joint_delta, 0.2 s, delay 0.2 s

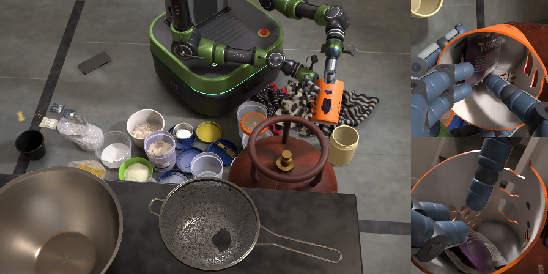R joints -38 -5 95 -56 -18 115, 588 14 354, 96 -18 20, -26 -82 51, 95, tips 0 -58 145, 12 54 147, -12 56 147. L joints -3 -1 114 65 -56 120, 570 42 369, 45 -53 -72, 41 -59 69, 12, tips 0 15 146, 12 -14 147, -12 -15 147. Torso joints 16. Camera 1228 -1002 1708, -47 35 -81, 64 77 -4

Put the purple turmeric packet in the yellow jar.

R493506505436457488485t500531500i500478500m500477500 L525497481622497423501t500501500i500500500m500500500
